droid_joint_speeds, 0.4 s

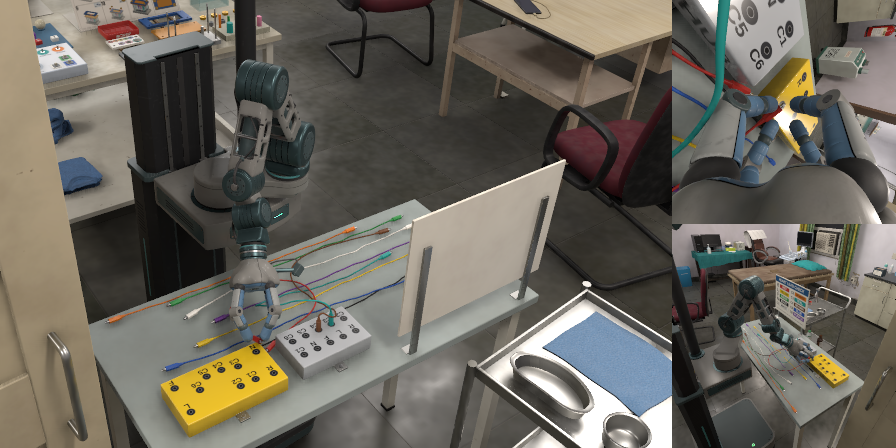R joints -52 112 26 135 -23 -26 17, 493 -194 68, 65 -41 -64, 0 -84 54, 29, tips 0 -24 157, 24 0 158, 0 24 157, -24 0 157. Torso joints 579. Base. Camera 1520 -892 1289, -60 53 -60, 63 77 5

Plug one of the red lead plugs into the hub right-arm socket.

[0.02, 0.35, 0.17, -0.20, -0.51, 0.43, -0.71, 0.81, 0.000, 0.000, 0.000, 0.000, 0.000, 0.000, 0.000, 0.000, 0.000, 0.000, 0.000, 0.000, 0.000, 0.000, 0.000, 0.000]
